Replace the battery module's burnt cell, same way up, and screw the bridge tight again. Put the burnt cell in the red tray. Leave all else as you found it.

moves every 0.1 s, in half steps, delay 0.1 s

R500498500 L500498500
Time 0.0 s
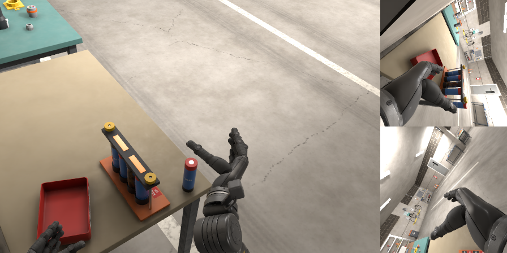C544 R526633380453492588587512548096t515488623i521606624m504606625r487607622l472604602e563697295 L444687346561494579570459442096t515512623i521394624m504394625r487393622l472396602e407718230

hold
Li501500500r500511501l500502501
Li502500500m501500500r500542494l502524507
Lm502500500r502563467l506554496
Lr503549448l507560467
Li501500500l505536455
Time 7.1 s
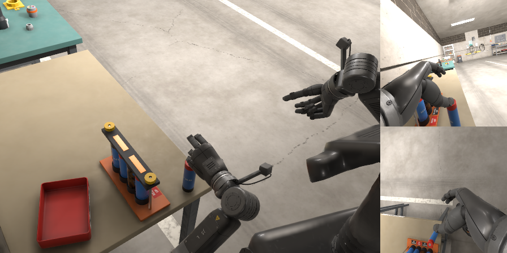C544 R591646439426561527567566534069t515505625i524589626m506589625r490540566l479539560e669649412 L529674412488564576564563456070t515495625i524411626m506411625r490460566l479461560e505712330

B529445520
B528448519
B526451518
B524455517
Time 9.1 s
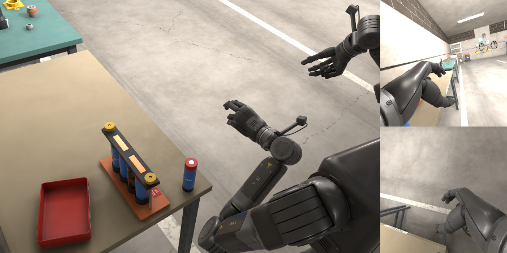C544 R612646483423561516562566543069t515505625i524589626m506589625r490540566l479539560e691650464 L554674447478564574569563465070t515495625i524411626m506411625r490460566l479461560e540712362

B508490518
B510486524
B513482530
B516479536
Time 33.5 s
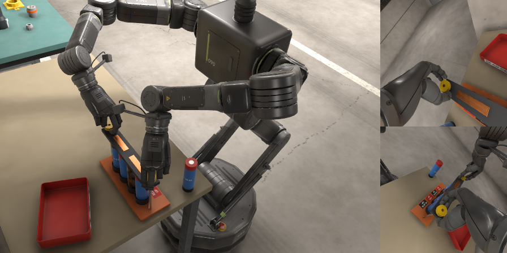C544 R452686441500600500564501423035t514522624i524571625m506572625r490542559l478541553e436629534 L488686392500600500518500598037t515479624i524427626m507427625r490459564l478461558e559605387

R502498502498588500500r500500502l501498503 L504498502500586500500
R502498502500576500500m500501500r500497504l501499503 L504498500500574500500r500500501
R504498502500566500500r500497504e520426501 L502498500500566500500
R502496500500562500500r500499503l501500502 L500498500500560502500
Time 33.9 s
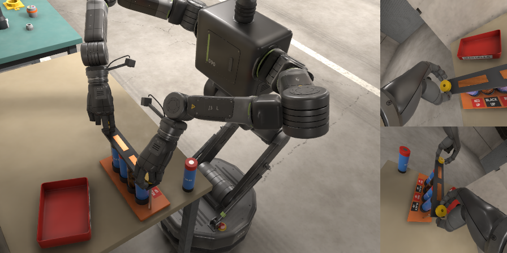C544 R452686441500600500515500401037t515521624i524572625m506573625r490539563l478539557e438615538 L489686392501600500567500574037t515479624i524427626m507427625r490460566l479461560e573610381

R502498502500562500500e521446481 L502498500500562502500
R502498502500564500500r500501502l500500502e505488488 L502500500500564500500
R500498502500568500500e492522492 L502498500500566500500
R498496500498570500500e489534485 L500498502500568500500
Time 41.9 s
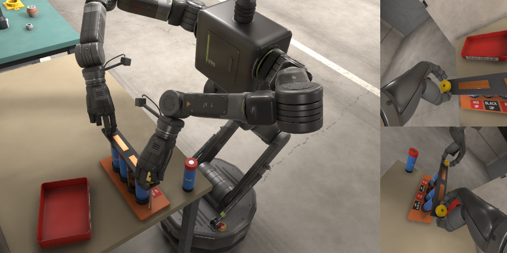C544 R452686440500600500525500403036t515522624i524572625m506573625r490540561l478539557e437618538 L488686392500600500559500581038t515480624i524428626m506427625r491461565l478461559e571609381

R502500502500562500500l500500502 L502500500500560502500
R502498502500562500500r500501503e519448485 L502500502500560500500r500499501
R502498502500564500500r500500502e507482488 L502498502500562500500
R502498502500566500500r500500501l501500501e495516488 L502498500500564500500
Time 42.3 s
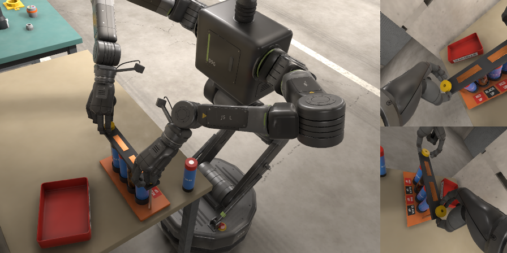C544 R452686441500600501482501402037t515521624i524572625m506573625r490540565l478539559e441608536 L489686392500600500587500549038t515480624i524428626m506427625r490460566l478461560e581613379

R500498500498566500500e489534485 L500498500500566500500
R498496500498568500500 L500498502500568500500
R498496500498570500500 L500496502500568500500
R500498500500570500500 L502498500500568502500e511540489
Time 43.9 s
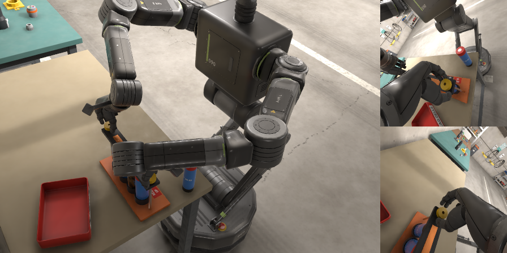C544 R452687440500600500456500590037t515521624i524572625m506573625r490540566l479539560e457616491 L489686392499600501460501408038t515480624i524428626m506427625r490460566l478461560e550632383

R502494502500550500500e513508483 L500494502498552498500
R502498504500516500500
hold
R500498502 L502498502498500500500
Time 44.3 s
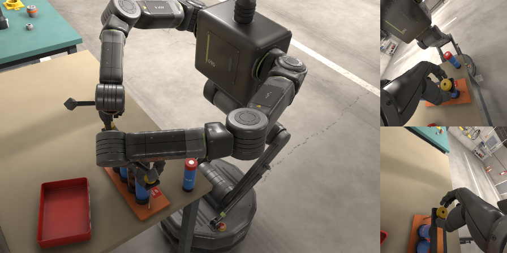C544 R452686440500600500477500597037t515521624i524572625m506573625r490540566l479539560e459617489 L489686392500600501440501420038t515480624i524428626m506427625r490460566l478461560e545632386

Rt500501501i500499501m500498500 Lt500498500i500503499m500502500
R498500502500496500500t500507501i500493501m500492500 L500498502498496500500t500492500i500506499m500507500
R500498502500492500500t500508500i500492500m500492500 L500498502498492500500t500489500i500505500m500511500
Rt500507499i500496499m500496499l500500499 Lt500496500i500504500m500504500
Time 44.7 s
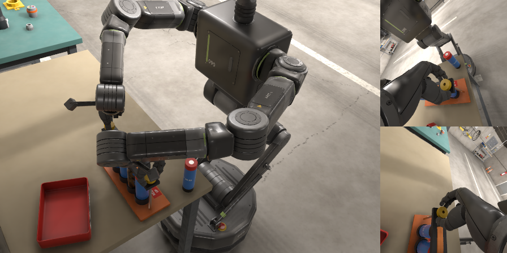C544 R452686440500600500475500597027t515526625i524567626m506567626r490540566l479539560e459617489 L489686391500600500442500418027t515473624i524432625m506432625r490460566l478461560e545632386

Rt501512497i499496498m500494498r500500497l500500497 Li499500500m500501500
R500498504t501518494i499493497m499491496 Lt501493498i499503499m500504498r500500499l500500499
R500498504500496500500t501518494m499490496r500500497l501500497 L500498502500496500500t502485496i499506498m500508497r500500497l501500497
R500496504500462500500t501516495r500500497 L502498504500462500500t502481494i499510497m500510496
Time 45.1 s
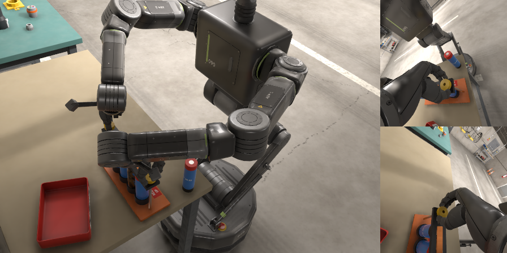C544 R452686440500600500473500596023t516528624i523564624m506567625r490540563l479539557e459617489 L489686391500600500444500417025t515472624i523432625m506432625r490460565l479461559e546632385

R500496504500422500500t501517495i499493499m500490497l501501498 L502498504500422500500m500510496r500500497l501499497e557502471
R500496504498394500500t500518495m500490497r500500497l500500498 L502498502500394500500t501485496r500500497l501499497
R500496504498384500500t499517495i499495499m500491497l500500498e479456549 L502498502500384500500t501483495r500500497e604492462
R498496504500382500500t499519494i499494498m500490496r500501497l500500498 L500498504500380502500i499509498m499511496r500500497l500500498
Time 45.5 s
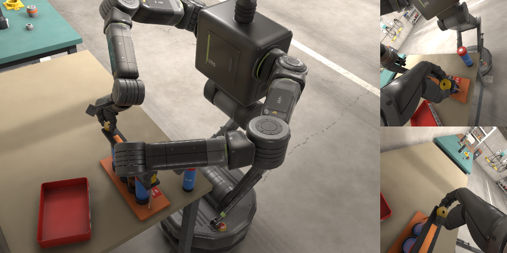C544 R452686440500600500420500560022t517528624i523563625m506566625r490540560l479540554e456610496 L489686391501600500505500400024t515471624i524433625m506433625r490460561l479460555e561632379

R498498506502382500500l500501498e458486572 L500498504498380502500t502482494r500500497l500500498
R498498506500386500500t498519494r500501498l500501498 L498498502500384500500l500500498
R496498506500390500500r500501499 L498498502500390500500e582470494
R496496506500400500500 L498498502500400502500t502482495r499499498l500499499
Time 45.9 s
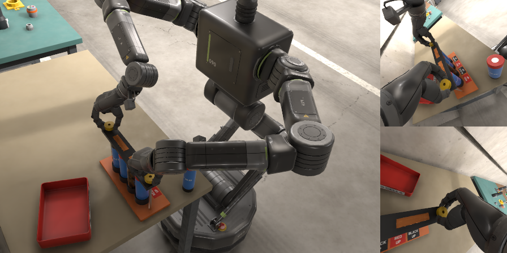C544 R452686440500600500401500483022t518527624i523563625m506565625r490541557l478541552e448607512 L489686391501600500576499435023t516472624i524433625m506433625r491460558l479460553e581628375

R496496506500416500500 L498498502500416502500e538448508
R494498504500426500500t496519494r499501499l500501499 L498498502500424502500t501485496i499506499m500508498r500499499l500499499
R494498504500430500500 L498498502500426500500m500507498r500498499l500499499
R494498504498432500500e481510561 L498498502500430500500t500483495i499507498m500508497e501464510
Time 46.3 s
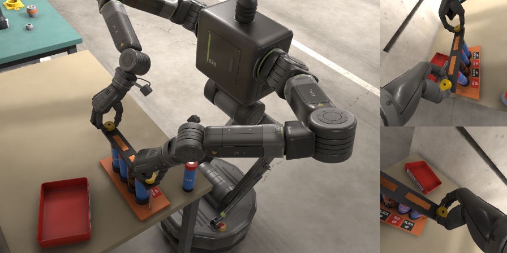C544 R453686440500600501425500433022t518528624i523564625m506565625r490542556l478542551e442609525 L489686392500600500599500485024t516472624i524434625m506434625r490458556l478459551e587617377

R492498504498434498500t495519494r500501499 L498498502500432500500t500484495i499506498m500508497e496494502
R492498504500434498500 L498498502500432500500t501483495i499507498e492514496
R492498504502432500500 L498498500500430500500t502484496i499505499e484530493
R492498504500434500500t494519494 L498498500498430500500t502487497i499504499m500507498e475536491
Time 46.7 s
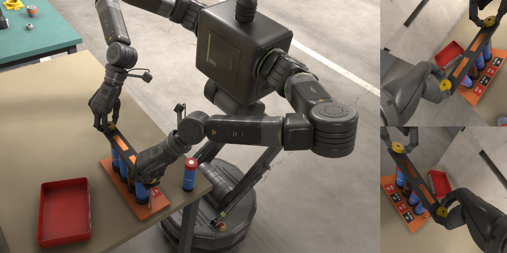C544 R453686440500600501464501407022t517528624i523564625m506566625r490543555l478542550e440611535 L489686392500600501595500531024t514472624i524434625m506434625r490457556l478458551e586618377

R492498504500434498500 L498498500498430500500t502485496i499505499
R490498503500434498500 L498498500500430500500t502482495i499506498m500508497
R490498503500434500500e487540513 L498498500500432500500t502480494i499507498m499509496
R490498501498436500500e486550503 L498498500500434500500
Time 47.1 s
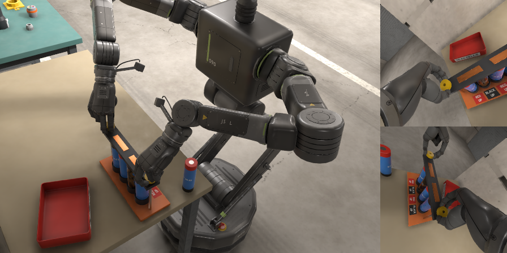C544 R453686441499600501510501401022t516528624i523564625m506566625r490543555l478542550e438616538 L489686392500600500570500572024t515472624i524434625m506434625r490457556l478458551e577621377

R490498501500434498500e488556495 L498498500500432498500
R490498501500426498500 L498498500500424498500
R490498499500414498500t494517494 L498498500500414498500e417492525
R492498498500404498500 L498498498500404500500e416490531
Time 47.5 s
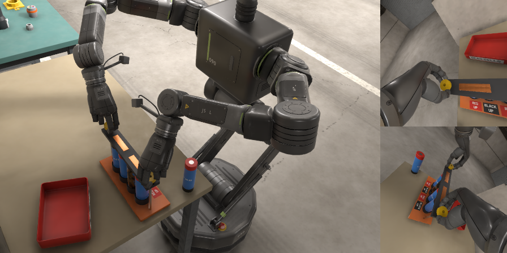C544 R453686441499600500559501419022t516529624i523565625m506567625r490543555l478542550e436628535 L489686392500600501524500597023t515472624i524434625m506434625r490457556l478458551e563619380

R492498498500394498500 L500498498500392500500
R494498496500388498500e522528397 L500498500500386498500e414484547
R496498496502382498500 L502498500500382498500e415470555
R496498496500380500500 L502498500500380498500e427466556
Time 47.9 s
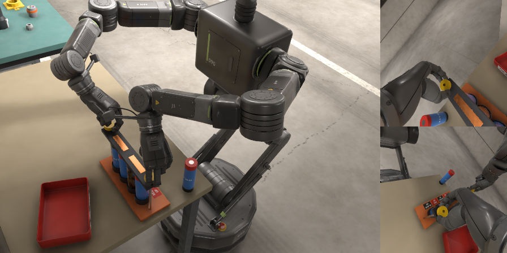C544 R452686441500600500599500484022t515529624i523565625m506568625r490543555l478542550e439634516 L489686392500600500449500586023t514472624i524434625m506434625r490457556l478458551e546615389

R498498496500382500500 L502498500500380500500e441478549
R500496496502400500500 L500496500500398500500e458490536
R502492496502442500500t497515495i499492498m500486495 L500492500500440500500
R502490496 L502492500
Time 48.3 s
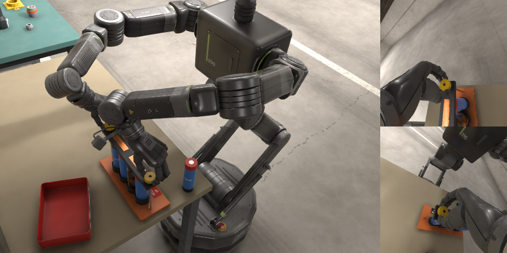C544 R452686441501600500588499548022t512530623i524565625m506569626r490543555l478542550e448634499 L489686392500600500407500536023t514472624i524434625m506433625r490457556l478458551e537613396

hold
Rt500515496i499493498 Lt503486496i499505499m500507498
Lt503487497
hold
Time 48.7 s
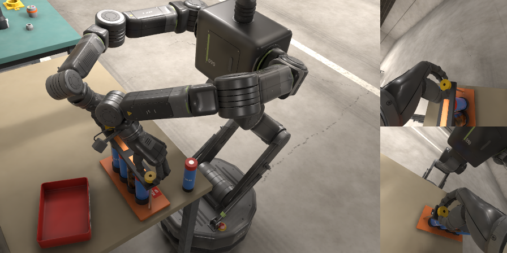C544 R452685441500600500587500550022t512530624i524564625m507569626r490543555l478542550e448634499 L489685392500600500406500535024t516472624i524433625m506433625r490457556l478458551e537613396

Lt501487497
Rt501515495
L502498500
L504498498
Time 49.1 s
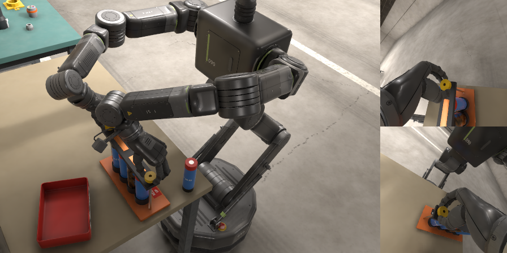C544 R452685441500600500587500550022t512530624i524564625m507569626r490543555l478542550e448634499 L489685392500600500406500535024t516472624i524433625m506433625r490457556l478458551e537613396

hold
Rt502515496m499485494 Lt501485496
Lt501483495i499506498m500507497
Lt501481494i499507498m500508497
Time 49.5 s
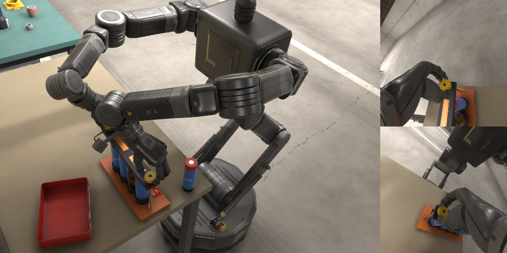C544 R452685441500600500587500550022t514529624i524564625m507568626r490543555l478542550e448634499 L489685392500600500406500535024t515472624i524434625m506434625r490457556l478458551e538613396

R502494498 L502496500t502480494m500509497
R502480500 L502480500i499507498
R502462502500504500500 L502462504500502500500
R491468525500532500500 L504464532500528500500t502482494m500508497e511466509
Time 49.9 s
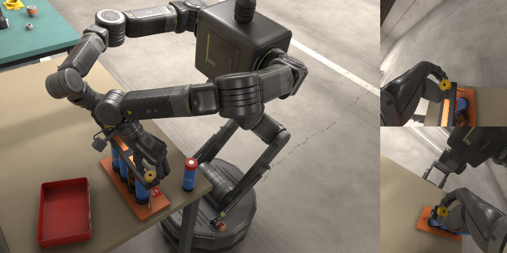C544 R451682441500600500587500549022t514529624i524564625m506567625r490543555l478542550e448632499 L489682391500600500406500535023t515472624i524434625m506433625r490457556l478458551e538611396

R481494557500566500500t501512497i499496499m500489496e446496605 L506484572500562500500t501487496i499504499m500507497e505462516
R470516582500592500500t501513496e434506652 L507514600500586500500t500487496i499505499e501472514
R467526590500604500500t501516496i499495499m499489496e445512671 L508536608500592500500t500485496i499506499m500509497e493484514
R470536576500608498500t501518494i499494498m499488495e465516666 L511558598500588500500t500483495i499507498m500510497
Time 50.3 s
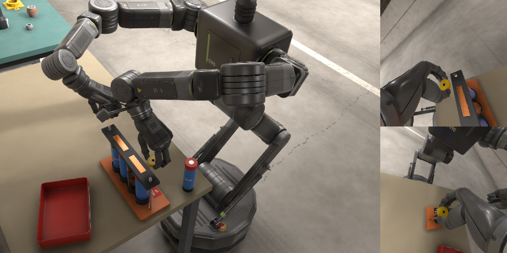C544 R446684454499600500600501496023t514528624i524563625m507567625r490543555l478542550e437633525 L490684408500600500437500577023t516471624i524434625m506433625r490457556l478458551e539605399

R477540555498608498500e484512651 L515572583500580500500t500482495i499508498
R484544531500606498500e497510624 L522582573502572500500t501482494m500510496e476548495
R489544515500606500500t501518495e505506600 L526582569502566500500e477570489
R492548500500602500500e508498578 L530580566502560500500t500487496i499505499m500508497e477582489
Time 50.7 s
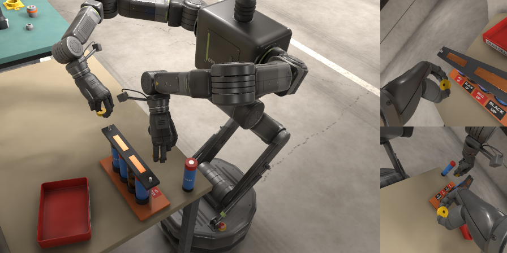C544 R442693462500600501570501429022t514528624i524563624m506567625r490543555l478542550e435634551 L493700424501600500484500599023t515471624i524434625m506433625r490457556l478458551e534613399

R494544492498600500500e509484550 L532572566500554500500t500488497i499504499e474584493
R495542488498588500500e505468520 L531564560500544502500e476576501
R499538484498572500500 L527552549500534502500e480568505
R501530482498562502500e499476482 L522544539500526500500e486562503
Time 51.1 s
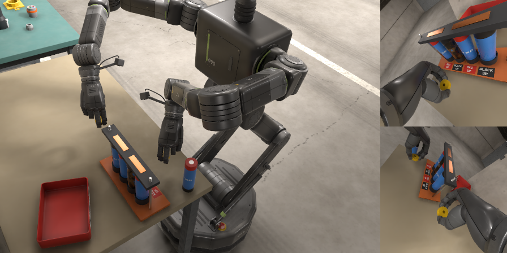C544 R440702460500600500516500401022t514528624i524563624m506567625r490543555l478542550e436630557 L499713436500600500517500599024t515472624i523434625m506433625r490457556l478458551e529628399

R503530482500560502500e497506482 L522540535502524500500e488554507
R503532480500564500500e493546484 L517538525502518500500e492548506
R501536478500568500500e493578484 L511532515500510502500e498546500
R499538476498574502500t501516496i499495499m500489496e497596474 L509532510500506500500e502550498
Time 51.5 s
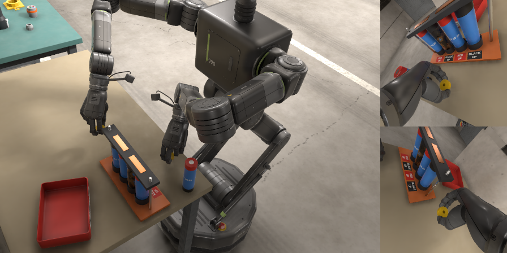C544 R441709457501600501479501402022t514528624i524563624m506567625r490543555l478542550e435632554 L502720442500600500529500596023t515472624i523434625m506433625r490457556l478458551e527636399

R496542472498586502500t502518495m500488496e501594452 L506530504500504500500e508552494
R498550470498592502500 L504528500e512552495
R501550476498572502500i499494498 L502518498e510536495
R501548486500544502500m499488495
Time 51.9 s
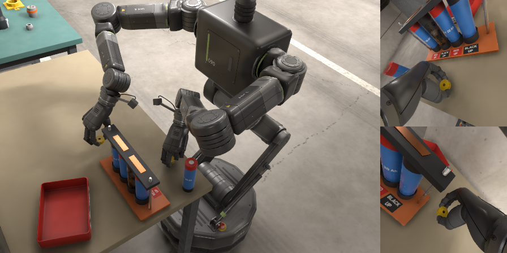C544 R440720451501600500426500433022t515528624i524564625m507567625r490543555l478542550e436652542 L502727443500600500531500595023t515472624i523434625m506433625r490457556l478458551e529648398

R500542496500520502500t500515496i499495499m499489496 Lt500486496
R500534500t500512497i499497500m500491497 Lt500484495i499505498m500508497
R500518500i499497499 Lt500482495i499506499m500509497
R502504500 Lt501481494i499507498m500510496
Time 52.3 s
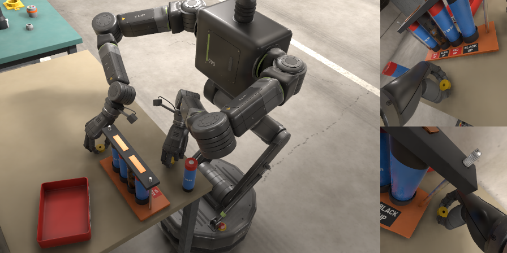C544 R440727451500600500420500440023t515528624i523564625m506567625r490543555l478542550e437657539 L502727443500600500531500595023t515472624i523434625m506433625r490457556l478458551e529648398

hold
hold
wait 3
R504496496
hold
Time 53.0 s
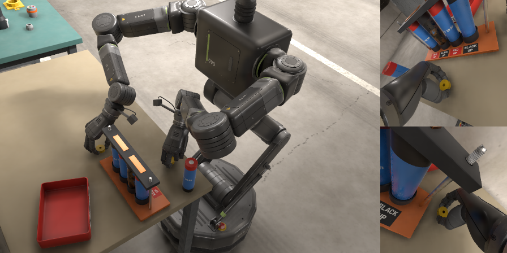C544 R440727451500600500420500440023t515528624i523564625m506567625r490543555l478542550e437657539 L502727443500600500531500595023t515472624i523435625m506434625r490457556l478458551e529648398

hold
hold
Rt499509497i500497499m500493497 L502502500t500486496i500505499m500507498
R502500500t500503499i500499500m500498499 Lt500495499i500502500m500503499
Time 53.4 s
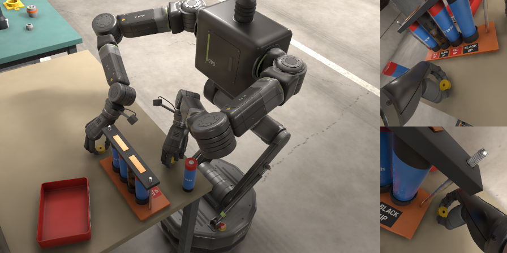C544 R440727450500600500420500440023t515528624i523564625m507567625r490543555l478542550e437657539 L502727443500600500531500595023t515472624i524435625m506433625r490457556l478458551e529648398

Rt500499500i500501500m500501500 Lt500501500i500499500m500499500
R502498500t500499500i500502500m500501500 Lt500501500i499499500m500499500
Rt500499500i500502500m500502500 L502500500t500501500i500498500m500498500
R502492502t500498500i500503500m500502500 Lt500502500i500497500m500498500
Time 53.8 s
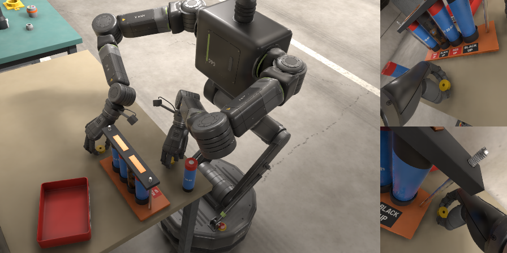C544 R440727450500600500420500440027t515526624i524566625m507569625r490543555l478542550e437657538 L502727443500600500531500595027t515474624i523433625m506431625r490457556l478458551e529648398

R502468502500502500500t500494500i500506500m500505500r500499501l500499501 Lt500506500i500494500m500494500r500501501l500501501
R504440502500506502500t500489500i500512501m500510500r500499502l501497503 L502492500t500512500i500488500m500489500r500503503
R512412503503516512500t500486500i500516501m500514500r500500505l500499504e493460484 L502470498t500516500i500484500m500485500r500502506l501502505
R522400505503526518500t500484500i500518500m500516500r500499504l501499503e496456464 L499446490502502498500t500517500i500482500m500484500l501501504
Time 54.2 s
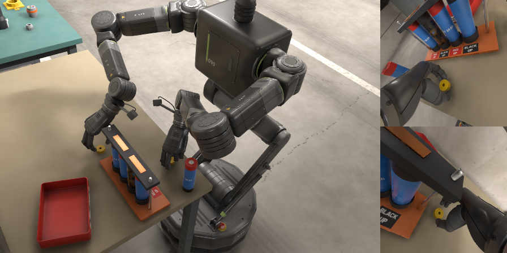C544 R441716451497600500417498444049t515515624i524578626m507579626r490542558l478540553e436653538 L502725443500600500531500595051t514485624i524420625m506420625r490460559l478460553e529647398

R532394492497524510500t500486500i500514500m500513500r500499507l501499505e498458462 L488430467509508487500t500513500m500488500r500500503l501502504
R539400476490516495500l501499504e498464470 L475422443515514481500r500500502l501501503
R542408458483502479500r500499504l500500503 L475412441505522490500r500500502
R545416447480490471500r500500502 L483402453490530505500r500500502
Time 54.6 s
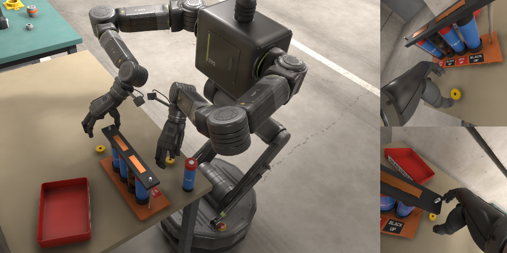C544 R448696446499600494411496454076t515501624i524592626m507592626r490540565l479539558e436646532 L498710433509599506539491591075t514498624i524408625m506408625r490460563l479462558e539633389

R543416446483482475500r500500501l500500501 L494398466477538517500r500500502l500500501
R541422448487478487500 L496398468469540524500r500500502l500500501e547422487
R532462458494480496500 L489412453479538521500e575434478
R521502473498486502500 L478426431495534516500l500499501
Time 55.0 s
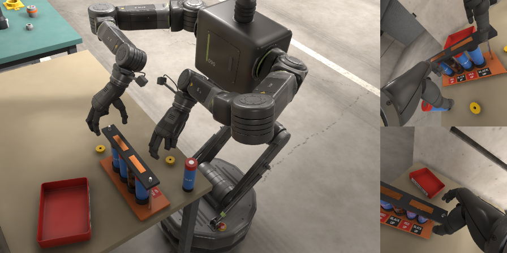C544 R455683436511598486417501444077t515501624i524592626m507592625r490540566l478539559e436642529 L496692427497599490560510579076t514499624i524408625m506408625r490460566l479462559e546621387

R509518487 L469448412512528507500
R504508496498498502500 L461460400522526505500
L458474398528524502500e613518472
L461484406530522502500e581520484
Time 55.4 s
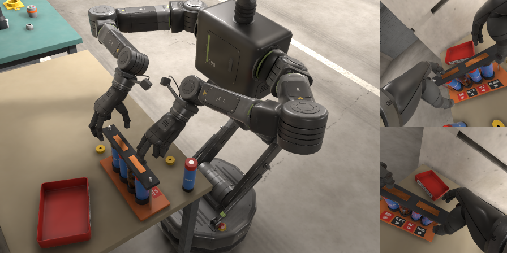C544 R457685434511598486420500440076t515501624i524592626m507592625r490540566l478539559e436643527 L488682406490599503575505566076t514499624i524408625m506408625r490460566l479461560e576618378

L472510435520516503500e544524490
L486534467510508501500e514524493
L495530490e500518496
R500496502 Le500506498
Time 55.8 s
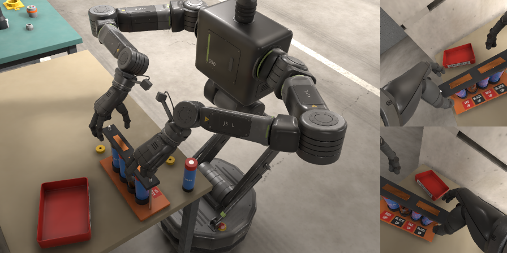C544 R457685434511598486420500440076t515501624i524592626m507592625r490540566l478539559e436643527 L484686397490599514580500560076t514499624i524408625m506408625r490460566l479461560e582622376

L500500504
L502500504
hold
hold
hold
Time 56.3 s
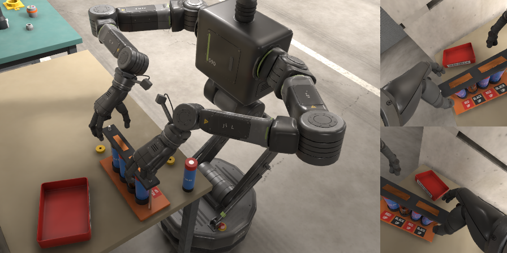C544 R457685434511598486420500440076t515501624i524592626m507592625r490540566l478539559e436643527 L485686397490599513580500560076t514499624i524408625m506408625r490460566l479461560e582622376

R500498504 L498498504
hold
hold
hold
R500508502t500503500i500499500m500497500 L502506502t501497500i500504500m500503500
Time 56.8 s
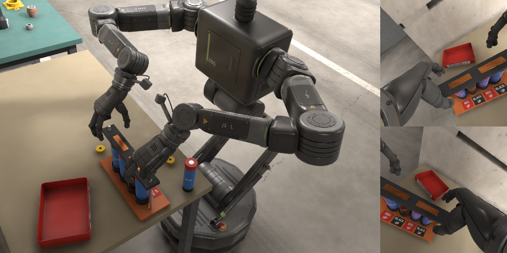C544 R457685434511598486420500440076t515501624i524592626m507592625r490540566l478539559e436643527 L484686397490599513580500560076t514499624i524408625m506408625r490460566l479461560e581622376

R500518502t500509500i500493500m500492500 L502514504t501491500i500510500m500509500
R500524502t500512500i500489500m500488500 L502520504t500488500i500514500m500512500
R502522504t500512500i500490500m500488500 L500518504t500488500i500513500m501512500
R502512504t500511500i500489500m500488500 L500512504t500489500i500512500m501512500
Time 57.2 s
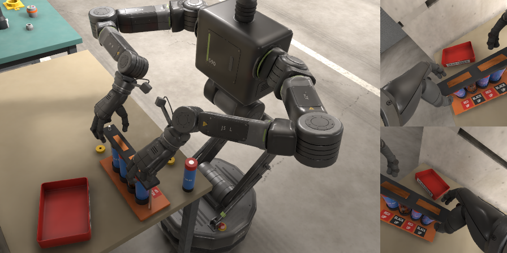C544 R457690434511598486420500440054t515513624i524582626m507580626r490540566l478539559e437646527 L484690398490599513580500560051t515487624i524423625m506420625r490460566l479461560e581624376

R500504502t500510500i500489500m500487500 Lt500490500i500511500m500512500
Rt500509500i500488500m500494500 Lt500495500i500499500m500507500
Rt500501499i500499499m500498499 L502498502t500495499i500502499m500501499r500500499l500500499
Rt501510498i499498499m499495498r500500498l501501499 Lt501486497i499507498m500504497r500500497l500500497
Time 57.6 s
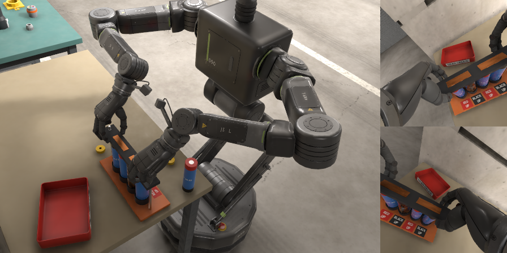C544 R457690434510598486420500440041t515517625i524573626m507573626r490540566l478539559e437646528 L484690398490599513580500560041t515482625i524426625m507427626r490460566l479461559e580625376

R502496502t501519496i499493498m499491497r500500497l501501497 L502496502t502480496i499511498m499508497
R502484502t502521495i499491498m499490496r500500497 L500484502r500500497l501500497
R500470502t502522495i499489498m500487496r500500497l500500498e498478498 L500470502t501479495i499513497m499511497r500500497
R500460502r500500497l500500498 L500460502r500500497l501499498
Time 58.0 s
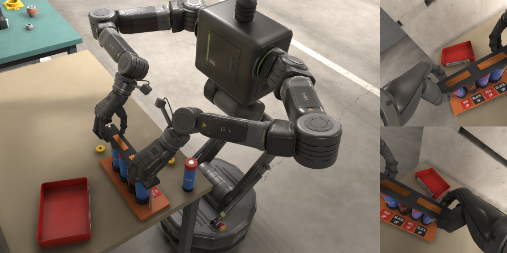C544 R457688434511598486420500440039t515519624i523573625m506573625r490540562l479540556e436644527 L484688398490599513580500560039t515481624i524427625m506427625r490460562l479461556e581624376

R500460506r500500497l500501498 L502460506i499513498r500500497l500499498
R495462520500496500500r500500497l501501498 L501462522500496500500r500500497l500500498e496476504
R490468541500492500500 L501468548500492500500l500500498e476476507
R482480567500486500500r500501497l500501498 L498480580500486500500e453474511
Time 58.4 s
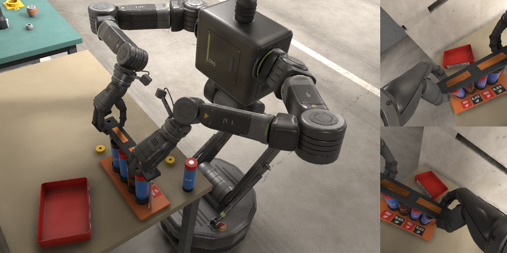C544 R456681437511598486422500438039t515519624i523572625m507572625r490540559l479541554e436640531 L484681402489599513578500562039t515481624i524428625m506427625r490460558l479460553e580620377

R477494585500482500500 L500496604500482500500r500499498l500499498e429476516
R475518589500482500500 L500518610500482500500
R477538585500482500500t501522495r500501499l500500499 L500536606500482500500
R482558575500484500500 L499558594500484500500r499498499l500499499
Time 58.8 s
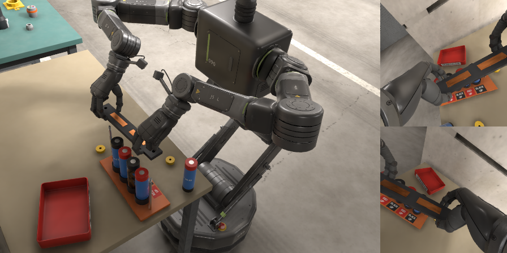C544 R451684454512598488430500429039t515519624i523572625m507572625r490542557l478542552e435643552 L484684423488598512570500571039t515481624i524428626m506427625r491459557l479459551e563617381

R484568567500486500500 L500568582500486500500e396530534
R487576559502486500500r499501499 L502578574500488500500e402540539
R489580555502488500500 L502582570500488500500e406552543
R489584553500488500500 L502584568502488500500e413564549
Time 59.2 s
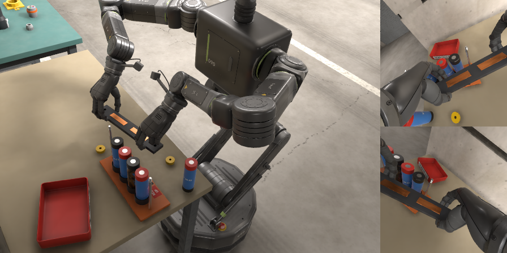C544 R448697465513599489437500423039t515519624i523572625m507572625r490542556l478541551e438647565 L483697436487599510564501577039t515481624i524428626m506428625r490458556l478458551e547623386

R489586553500488500500 L502586566502488500500e421572550
R489584551500488500500 L500584566500488500500e433592550
R491580547500490500500 L501580560500490500500e449604549
R494566532500494500500 L502566544500492500500e468582538
